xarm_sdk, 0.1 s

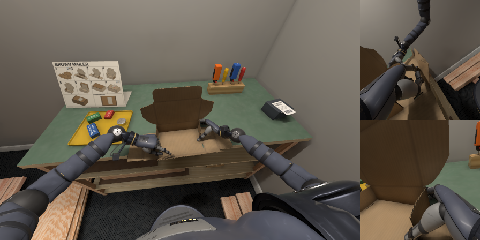R 513 -210 903, 17 78 -60, 98 -7 18, 96, tips 17 -12 123, 21 103 125, 4 106 126, -12 107 122, -28 104 102. L 422 25 897, -14 -34 -93, 20 91 -36, 0, tips 33 -78 94, 28 -111 121, 6 -40 64, -10 -38 59, -22 -38 55. Base. Head -13 49. Camera 124 -17 1475, 64 -15 -75, -23 -97 0
right.set_servo_cartesian([513.1, -210.0, 903.1, 163.0, -50.9, 99.2])
right.set_gripper_position(850)
right.move_thumb(17.4, -12.4, 123.1)
right.move_index(21.0, 102.7, 125.0)
right.move_middle(3.7, 106.4, 125.6)
right.move_ring(-12.5, 106.9, 121.8)
right.move_little(-28.1, 103.9, 102.5)
left.set_servo_cartesian([422.0, 25.1, 896.6, -158.9, -3.3, 166.4])
left.set_gripper_position(0)
left.move_thumb(32.9, -77.6, 94.5)
left.move_index(27.9, -111.2, 121.3)
left.move_middle(5.6, -40.2, 63.7)
left.move_ring(-9.9, -37.6, 58.8)
left.move_little(-21.8, -37.8, 54.5)
base.move(0.0, 0.0, 0.0)
head.move(-13.4, 48.7)

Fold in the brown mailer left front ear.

right.set_servo_cartesian([512.6, -209.9, 892.6, 160.9, -49.4, 101.5])
right.set_gripper_position(762)
right.move_thumb(-10.2, -6.5, 119.1)
right.move_index(21.0, 99.0, 126.1)
right.move_middle(3.9, 106.3, 125.9)
right.move_little(-28.0, 104.1, 102.5)
left.set_servo_cartesian([443.9, 40.1, 903.6, -157.8, -2.3, 171.4])
left.move_thumb(33.0, -77.7, 94.3)
left.move_index(28.9, -112.2, 120.3)
left.move_middle(5.6, -40.2, 63.6)
left.move_ring(-9.7, -38.1, 59.0)
left.move_little(-21.6, -37.8, 54.5)
head.move(-13.3, 48.7)
